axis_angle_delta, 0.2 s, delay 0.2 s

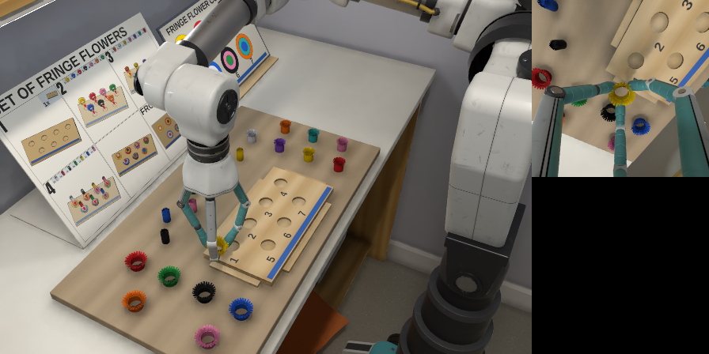R 386 200 77, 1 0 -100, -100 -4 -1, 21, tips 0 -15 200, 15 9 200, -15 9 200. Base. Camera 9 677 756, 38 -65 -66, -86 -51 0

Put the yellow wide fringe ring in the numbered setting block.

position: 0.0 -4.7 -1.1; rotation: -0.81 0.59 0.05 0.6; gripper: 0.6; thumb: 0.0 0.4 -0.1; index: -0.8 -0.3 -0.2; middle: 0.8 -0.3 -0.2
base: 0.0 0.0 0.0
